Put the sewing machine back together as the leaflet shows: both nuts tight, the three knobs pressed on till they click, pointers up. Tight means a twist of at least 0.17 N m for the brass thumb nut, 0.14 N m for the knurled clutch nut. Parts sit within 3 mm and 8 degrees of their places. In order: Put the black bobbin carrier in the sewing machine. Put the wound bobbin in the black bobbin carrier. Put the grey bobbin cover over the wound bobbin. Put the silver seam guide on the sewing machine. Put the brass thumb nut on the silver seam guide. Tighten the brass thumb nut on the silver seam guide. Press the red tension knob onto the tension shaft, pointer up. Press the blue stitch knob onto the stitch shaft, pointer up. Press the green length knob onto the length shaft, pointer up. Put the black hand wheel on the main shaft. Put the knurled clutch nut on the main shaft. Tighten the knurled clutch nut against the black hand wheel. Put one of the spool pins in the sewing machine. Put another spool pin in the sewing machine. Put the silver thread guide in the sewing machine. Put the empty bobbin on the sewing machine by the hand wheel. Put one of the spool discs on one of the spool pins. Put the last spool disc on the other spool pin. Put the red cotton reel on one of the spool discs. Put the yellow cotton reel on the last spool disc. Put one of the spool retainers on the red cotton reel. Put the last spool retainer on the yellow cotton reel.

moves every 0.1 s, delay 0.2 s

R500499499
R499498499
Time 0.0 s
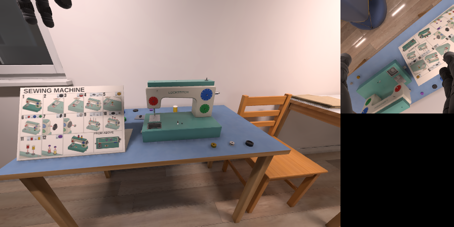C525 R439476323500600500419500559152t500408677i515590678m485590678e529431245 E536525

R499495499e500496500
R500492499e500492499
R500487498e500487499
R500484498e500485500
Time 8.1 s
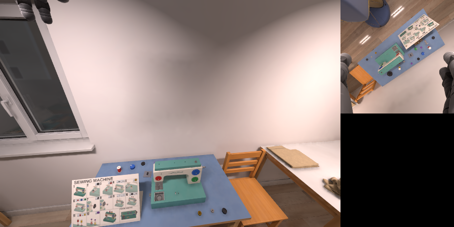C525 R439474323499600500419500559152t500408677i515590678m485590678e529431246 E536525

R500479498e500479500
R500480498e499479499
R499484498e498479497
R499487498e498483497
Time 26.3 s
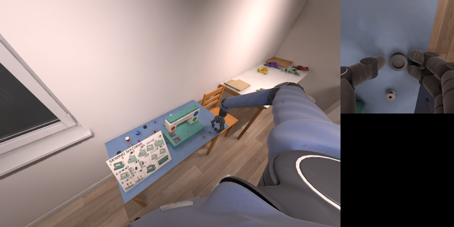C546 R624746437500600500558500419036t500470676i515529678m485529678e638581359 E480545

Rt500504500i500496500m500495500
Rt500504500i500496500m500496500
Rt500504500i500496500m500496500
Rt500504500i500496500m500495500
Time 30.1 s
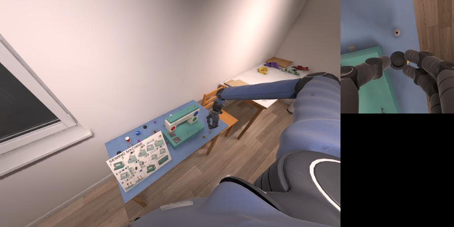C546 R591712419500600502522501402022t500477676i515521677m485521678e650565351 E480545

R453486478499537501500i500497500m500495498
R453490477499537501500
R450494475500535500500
R446500471500531500500
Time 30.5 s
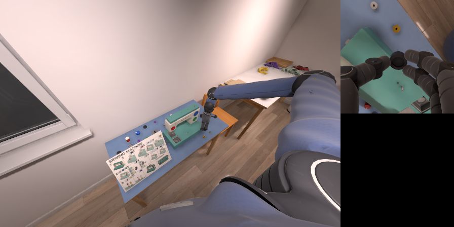C546 R570705410500600502468502405022t500477676i515522678m485521678e646566356 E480545

R442503469500525501500e470513522
R440507466500520501500e466512524
R441509466500516500500
R445512468500512500500
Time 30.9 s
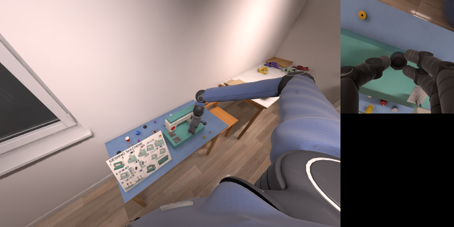C546 R546706397501600502432502427022t500477676i515522678m485521678e633571365 E480545

R452514471500509501500
R463514477500506501500
R476514484500504501500e480513508
R487511491
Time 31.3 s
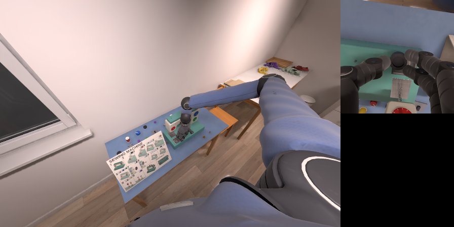C546 R525712385501600502420502440022t500477676i515522678m485521678e618580373 E480545

R494505495
R499500498
hold
hold
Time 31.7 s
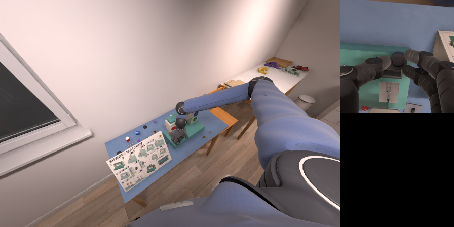C546 R519716382500600502419502442022t500477676i515522678m485521678e615582375 E480545

hold
R497502509
R494505519
R493506525
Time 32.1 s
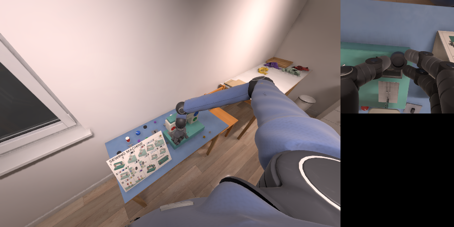C546 R520716382500600502419501442022t500477676i515522678m485521678e614582375 E480545

R493505526500501500500
R495507519
R497509509500500500500
R499505502e495500502
